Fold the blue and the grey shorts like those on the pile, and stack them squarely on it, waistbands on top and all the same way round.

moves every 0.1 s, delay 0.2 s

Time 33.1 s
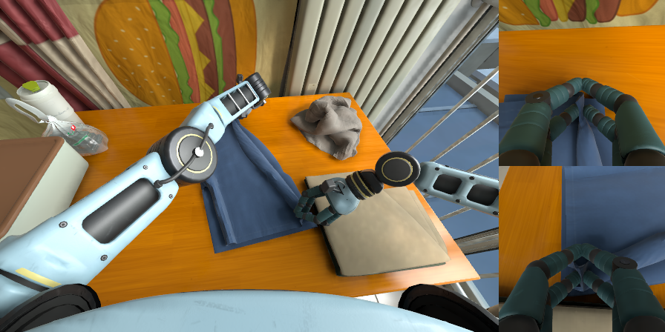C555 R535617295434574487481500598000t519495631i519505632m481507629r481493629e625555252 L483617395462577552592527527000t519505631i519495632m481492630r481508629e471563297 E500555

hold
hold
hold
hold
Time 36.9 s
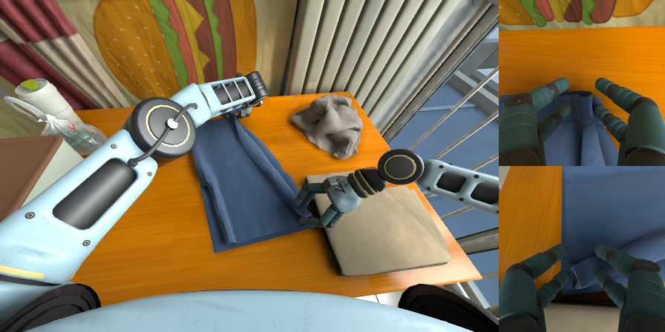C555 R536615295434574487481500598032t519476631i519524631m481524631r481476632e626555251 L484616395467577554594523525031t519523631i519477631m481477631r481523631e463553302 E500555

R502498500t500501500i500499500m500499500 L508500499502504493500t500496500i500504500m500504500r500496500e485498504
R502498500 L508500500502504492500t500493498i500510497m500510497r500490497e486499503
R503497500t500498500i500501500m500502500r500498500 L510500501502505492500t500501500i500499500m500499500r500501500e488500503
R504495501 L514500501502506491500t500501501i500498501m500497501
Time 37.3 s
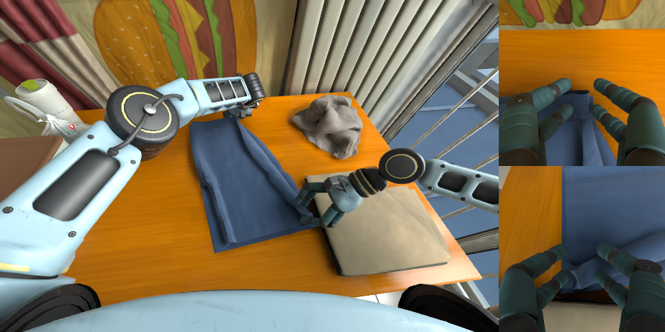C555 R536615295434574487481500598032t519476631i519525631m481524631r481476631e626555251 L487616395475578558596515522023t519520631i519481630m481482631r481518631e457550304 E500555

R506493501t500496500i500503500m500504500r500496500 L517500502502507490500t500503501i500495501r500505501
R508490502i500503500 L519500502501508488500i500497501
R509487502t500497500i500503500m500503500r500497500 L517500501501508488500t500503500i500496500m500496500r500504500
R508485502501499498500 L512497499499506490500r500503500
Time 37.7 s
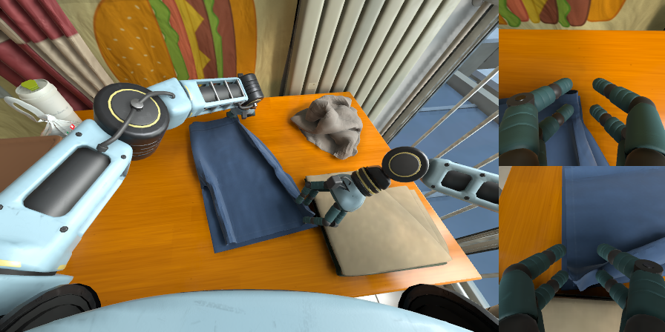C555 R538614296434574487481500598036t519474631i519526631m481526631r481474631e626554250 L491617396485578560598506516023t519520631i519481631m481481631r481518630e454550305 E500555

R506484501502499496500i500502500 L507494496498504493500t500504500i500496500m500495500r500505500
R504483500503498494500 L503488494497502497500
R503482500503498493500t500499500m500501500r500499500 L502484491497501499500t500504500i500496500m500496500r500504500
R502482500503499493500 L501480489497500499500
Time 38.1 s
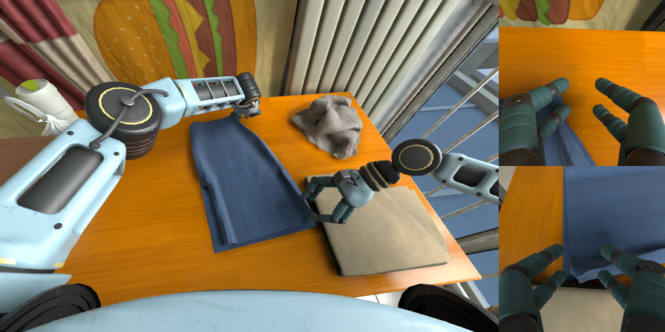C555 R541610296436575487480500598041t519471631i519528631m481529631r481472631e626553248 L496616396498579561599495510030t519523631i519477631m481477631r481522631e451550305 E500555

R502482500502499494500i500501500m500501500r500499500 L501478489497500500500t500503500i500496500m500497500r500503500
R501482500502499495500 L500478489i500498500
R501483500502499496500t500499500m500501500r500499500 L500477489497500500500t500502500i500497500m500497500r500503500
R501483500501499496500 L499478488
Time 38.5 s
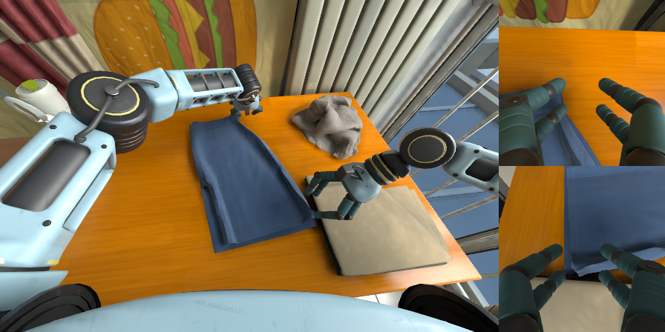C555 R542604297441580489479498598043t519471631i519529631m481529631r481471631e626552248 L497611393499581558599494509038t519527631i519473631m481474631r481526631e449546305 E500555

R500484499501499496500i500501500m500501500r500499500 L499477488t500502500i500497500m500497500r500503500
R500483499501499496500 L498478488498500500500t500502500
R500484499502498496500 L498479489498500500500
R500488499 L498484492
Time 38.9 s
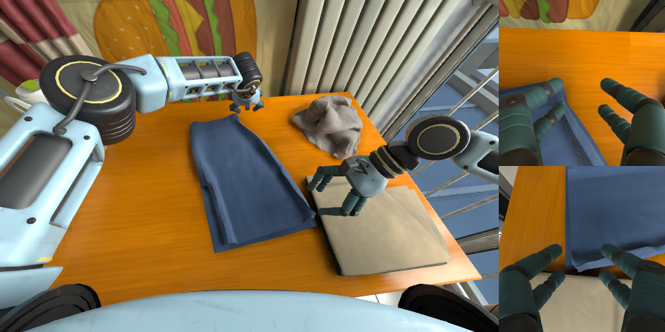C555 R542599297445583489478498597044t519470631i519530631m481530631r481470631e626551248 L497605390499583556599494509042t519529631i519471631m481471631r481529631e446540305 E500555

hold
hold
hold
L499499499
